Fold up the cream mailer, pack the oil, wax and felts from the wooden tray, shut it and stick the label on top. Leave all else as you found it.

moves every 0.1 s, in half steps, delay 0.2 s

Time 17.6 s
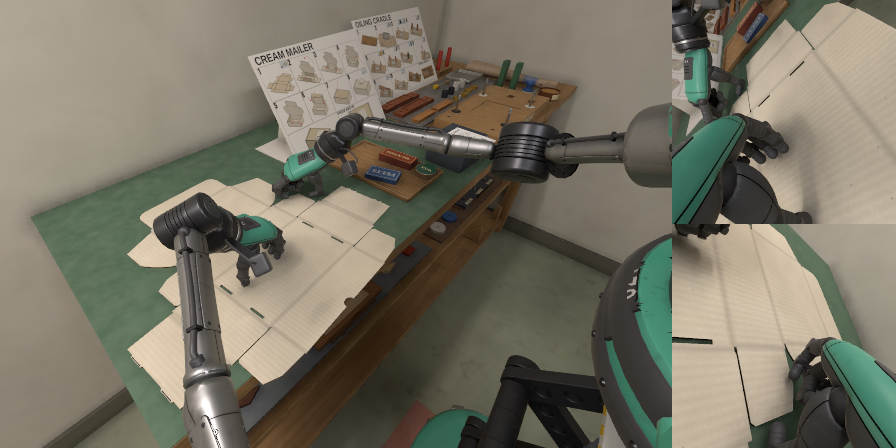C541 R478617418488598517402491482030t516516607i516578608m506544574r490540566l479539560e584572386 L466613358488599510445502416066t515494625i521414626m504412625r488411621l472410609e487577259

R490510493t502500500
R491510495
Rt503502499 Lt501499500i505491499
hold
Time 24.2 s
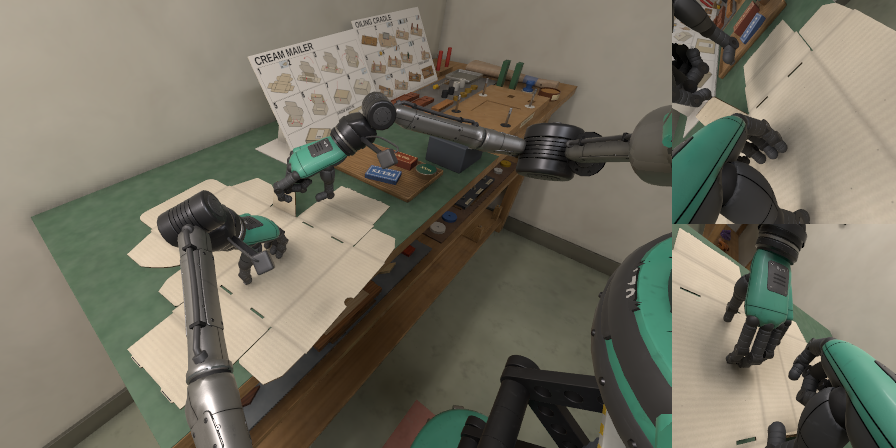C541 R487596382474596511408478468030t516516607i516578608m506544574r490540566l479539560e599574390 L467613358488599509444501417064t514492624i520413624m504412625r488411621l472410609e487577259

R570530401501528520500
R567544414501526517500
R561554429500524514500 L496546493
R544562448500518508500
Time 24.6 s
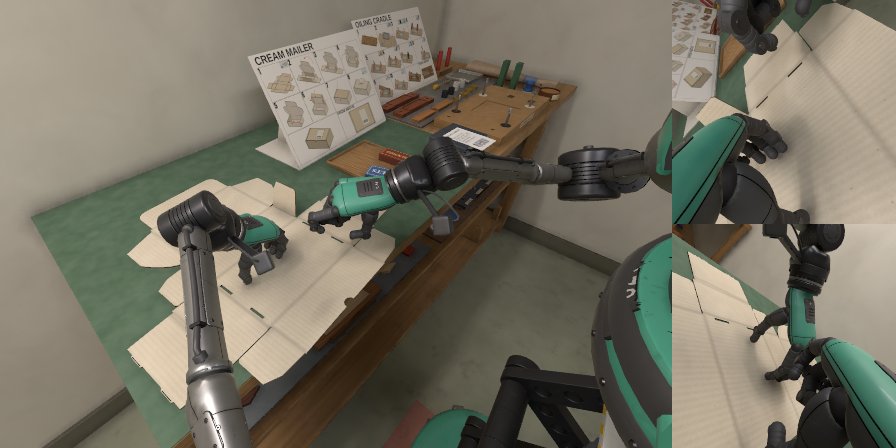C541 R502600361463591519407465487030t516516607i516578608m506544574r490540566l479539560e618583384 L467613358488599509445501417064t514492624i520413624m504412625r488411621l472410609e487577259

R527568465500512506500
R509570487500506503500
R499568499
R493548504
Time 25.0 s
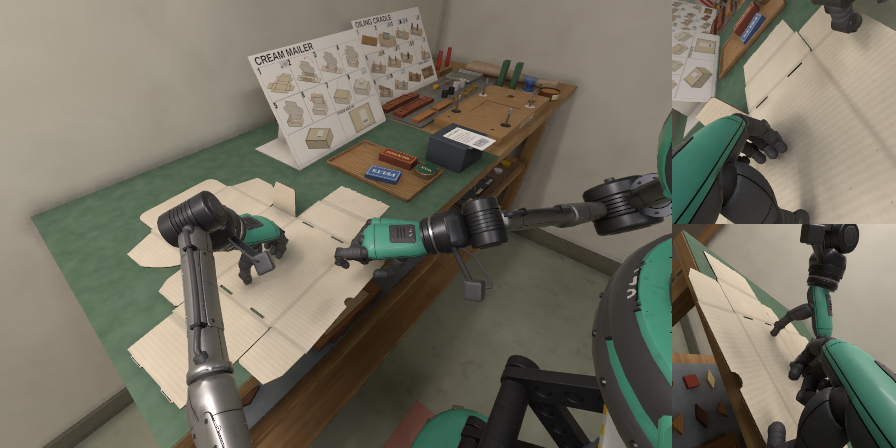C541 R511611351459588523409458497030t516516607i516578608m506544574r490540566l479539560e630592372 L467613358487599509445501417064t514492624i520413624m504412625r488411621l472410609e487577259

R494526503
hold
hold
R485506510
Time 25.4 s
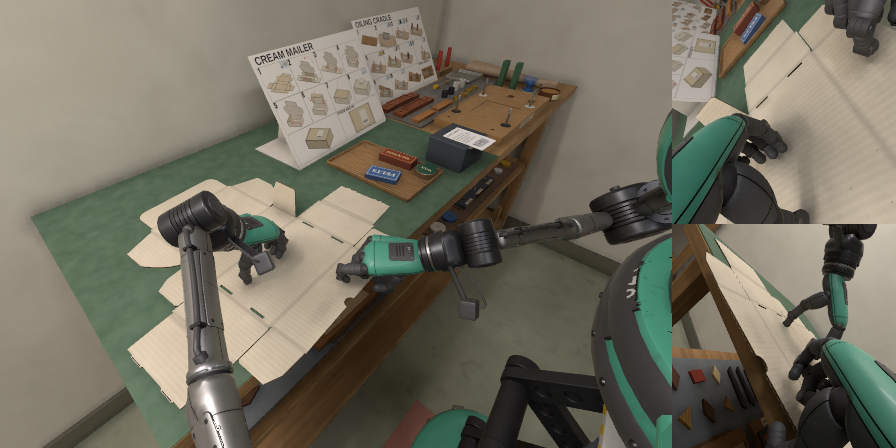C541 R511619351459588524409458498030t516516607i516578608m506544574r490540566l479539560e633594369 L467613358487599509445501417064t514492624i520413624m504412625r488411621l472410609e487577259

R475508515
R474506516e479500511
R479502513e483496512
R486492512
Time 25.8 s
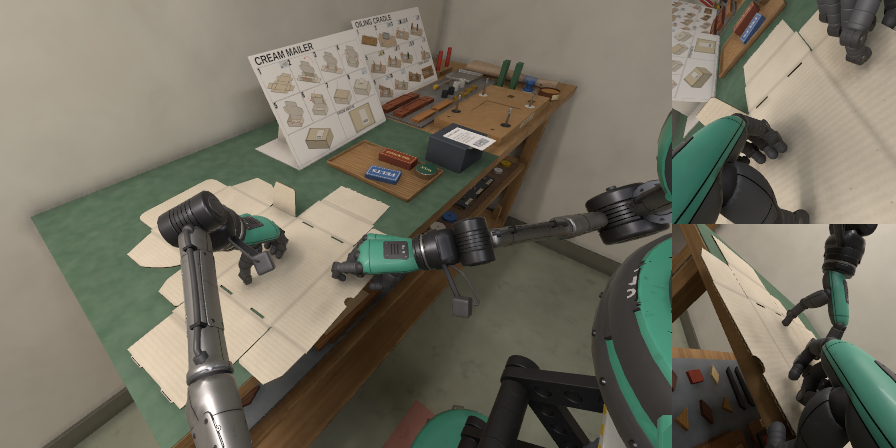C541 R509619352459588524409458498030t516516607i516578608m506544574r490540566l479539560e631594369 L467613358487599509445501417064t514492624i520413624m504412625r488411621l472410609e487577259

R489486509
R490480507
R489476509t499500500
R486472509
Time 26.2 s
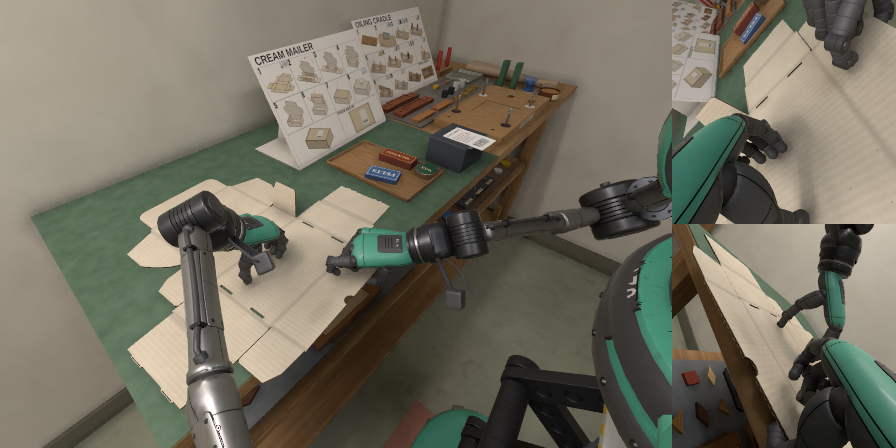C541 R507617354459588524409458498030t517516607i516578608m506544574r490540566l479539560e628594371 L467613358487599509445501417064t514492624i520413624m504412625r488411621l472410609e487577259

R483468512t498501499
R479466516t497502499
R474466519499502499500
R468470525496506496500t497503499
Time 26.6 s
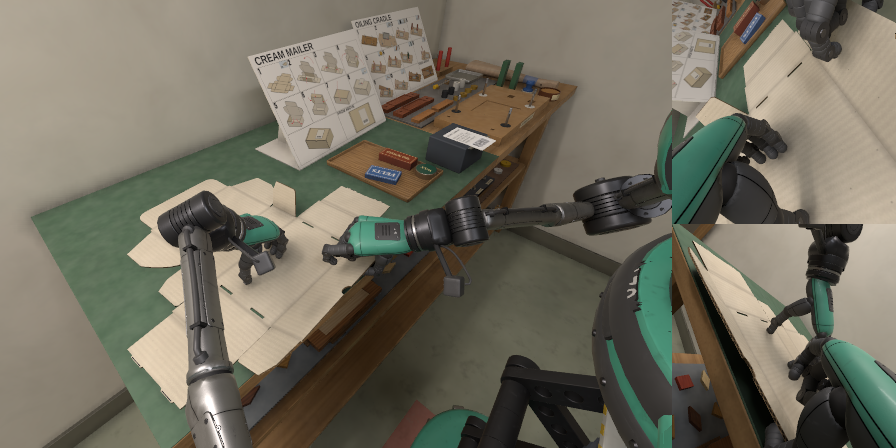C541 R505610355459588524409458498032t518514608i516578608m506544574r490540566l479539560e626593373 L467613358487599509445501417064t514492624i520413624m504412625r488411621l472410609e487577259

R463474531493510493500
R457480537487518488500t497503498
R455488543482526484500
R453496544480530481500t497502499
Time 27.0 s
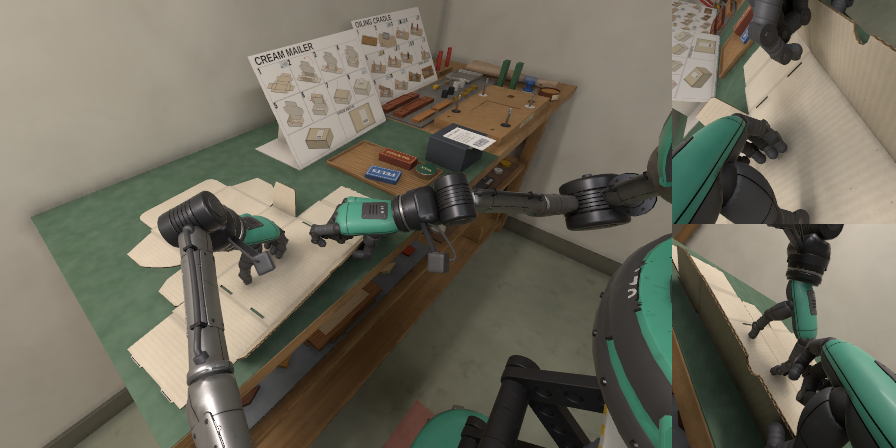C541 R500604360462590523408461504030t517516607i516578608m506544574r490540566l479539560e619592375 L467613358487599509445501417064t513492624i520413624m504412625r488411621l472410609e487577259

R452502545480530481500
R452510545480528481500t497501499
R455518545480528481500t497501499
R458524542481528482500
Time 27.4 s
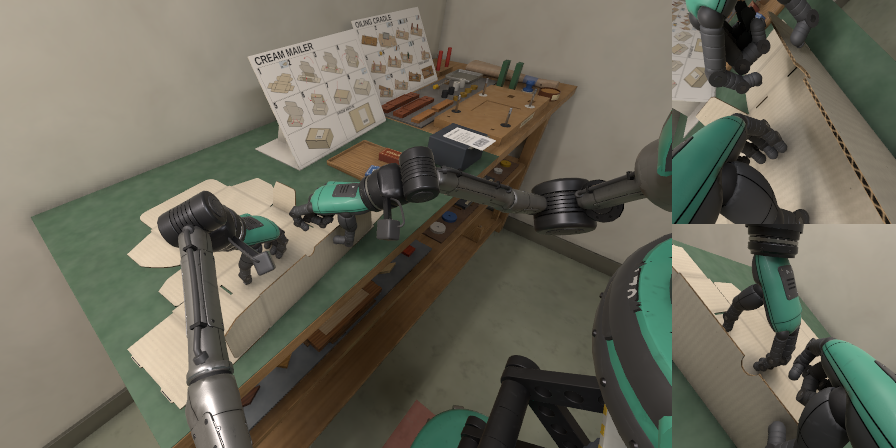C541 R492602367478596515407474528029t516517607i516578608m506544574r490540566l479539560e605594373 L467613358487599509445501417064t513491624i520413624m504412625r488411621l472410609e487577259

R462530538482526484500
R464536532488518489500
R470536526494510495500
R479528519t500501499
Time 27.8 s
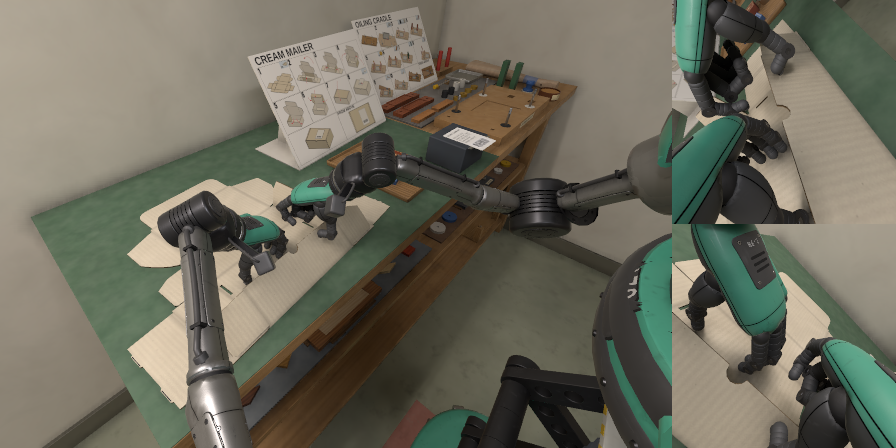C541 R486606374491599505412489547029t514517607i516578608m506544574r490540566l479539560e592592371 L467613358487599509445501417064t513491624i520413624m504412625r488411621l472410609e487577259

R488522513
R504506498t500503499 L494546497
R522490485500500500500e517502508 L494548497
R537484472
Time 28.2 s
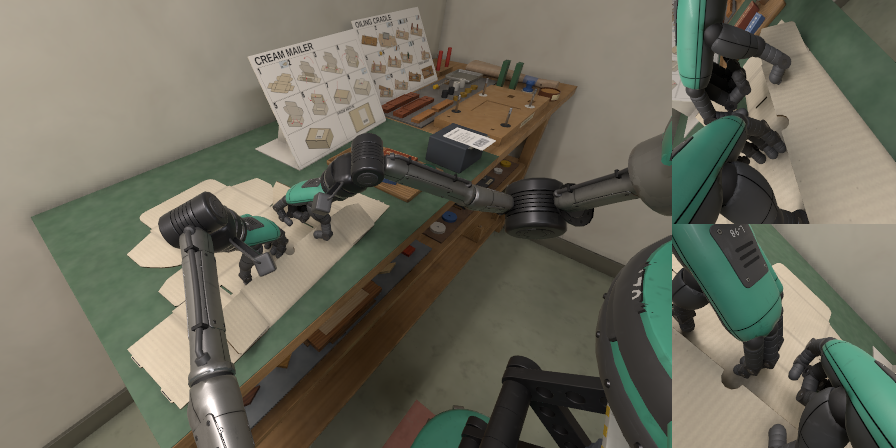C541 R485607375492600504413491549031t515515607i516578608m506544574r490540566l479539560e589592370 L467613358487599509445501417064t513491624i519413624m504412625r488411621l472410609e487577259

R544484467t501501500
R550486473t501500500
R550484484
R553480505 L496546493
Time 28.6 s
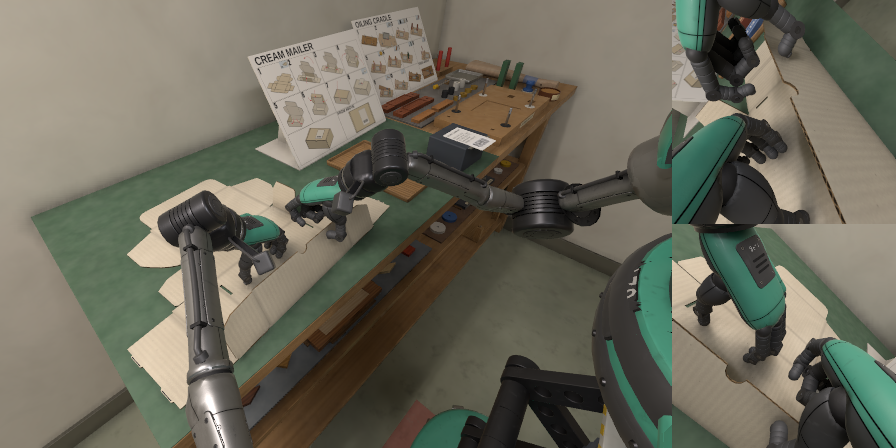C541 R493603369492600504414491549028t515518606i516578608m506544574r490540566l479539560e593593371 L467613358487599509445501417064t514492624i520413624m504412625r488411621l472410609e487577259

R552476524t501499500
R553472534t500499500
R549474532
R530484523t500499500
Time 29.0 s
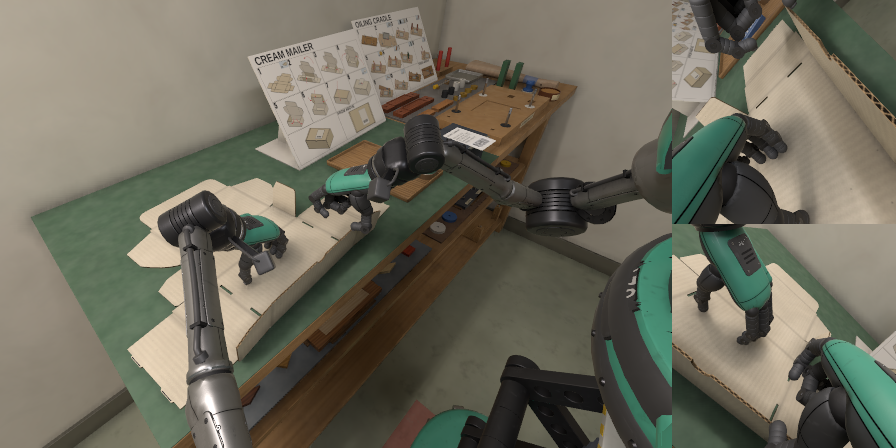C541 R504597371491600504414490549029t516517606i516578608m506544574r490540566l479539560e601593373 L467613358487599509445501417064t514492624i520413624m504412625r488411621l472410609e487577259

R509498511500500497500
hold
hold
hold
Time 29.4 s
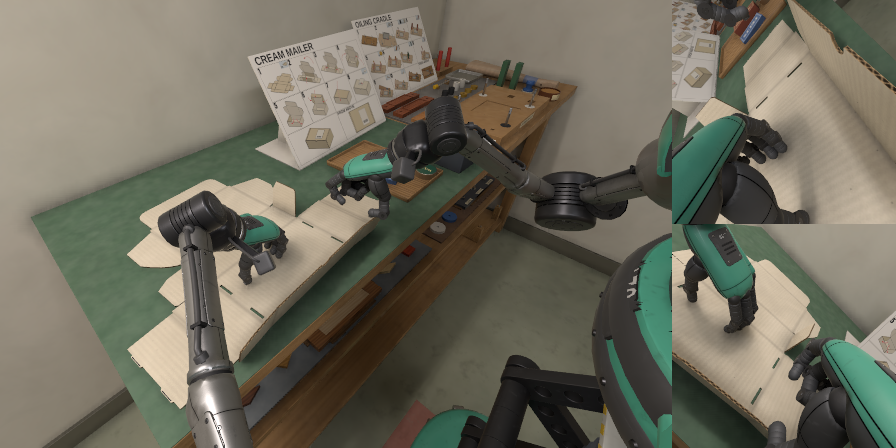C541 R510593374492600504413491549029t516516607i516578608m506544574r490540566l479539560e607592376 L467613358487599509445501417064t513492624i519413624m504412625r488411621l472410609e487577259

Rt501498504i499503506
Rt503491512i498511514
Rt499482516i499521515
Rt498477511i500522508
Rt498482504i501513502
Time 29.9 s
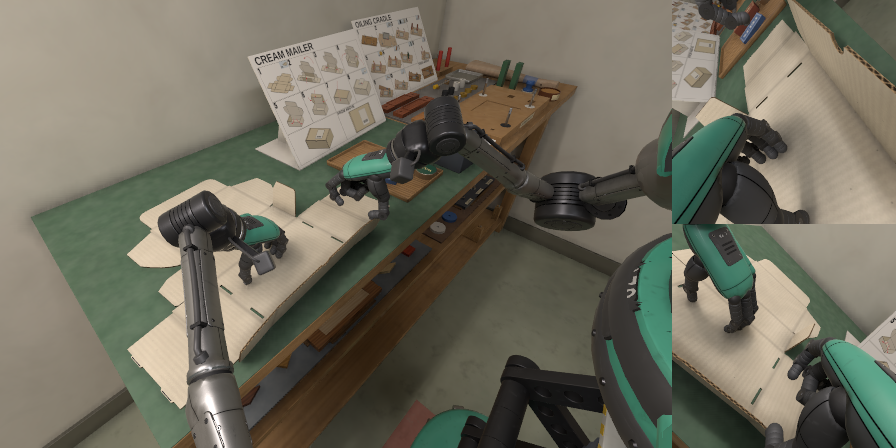C541 R510593374492600504413491549036t518513612i515584616m506544574r490540566l479539560e606592376 L467613358487599509445501417064t513492624i519413624m504412625r488411621l472410609e487577259

Rt500490500
Rt499496499
hold
hold
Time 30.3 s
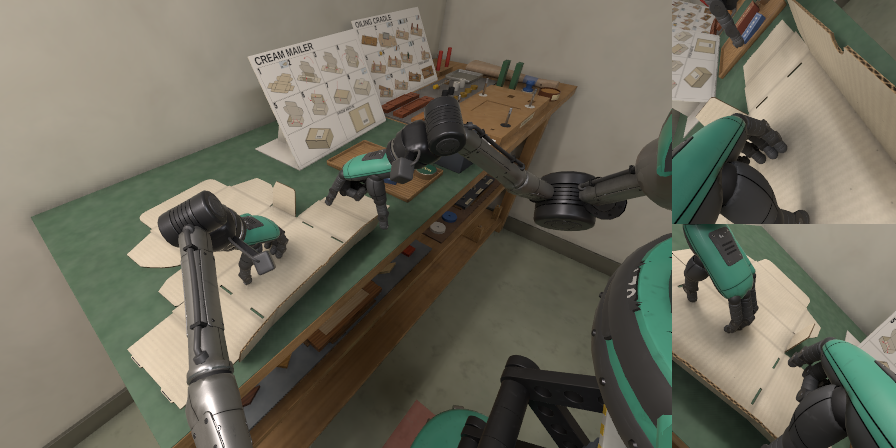C541 R510593374492600504413491549070t516489623i515605624m506544574r490540566l479539560e606592376 L467613358487599509445501417064t513492624i519413624m504412625r488411621l472410609e487577259

R520508513500478503500t500504501i500497501
R546508524499458507500t500508502i500493502
R560508532499448510500t500508502i500492502m500500499l500500499
R559508531500446511500t500510502i500490502m500500497r500500497l501500497
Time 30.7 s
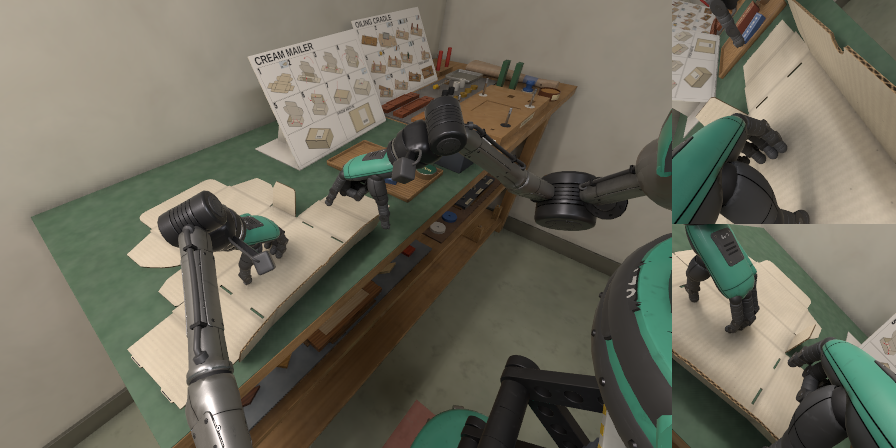C541 R511594374491600504411491545071t515489623i515605624m506544574r490540566l479539560e609592376 L467613358487599509445501417064t513492624i520413624m504412625r488411621l472410609e487577259

R558508529500446511500t500504500i500496500m501500500r500500501l501500500 L494546495
R558508529500446511500t500504499i500498499m500500501r500500501l500500501
R556510531500448508500t500500499i500500499
R551516531500450508500t500503500i500497500
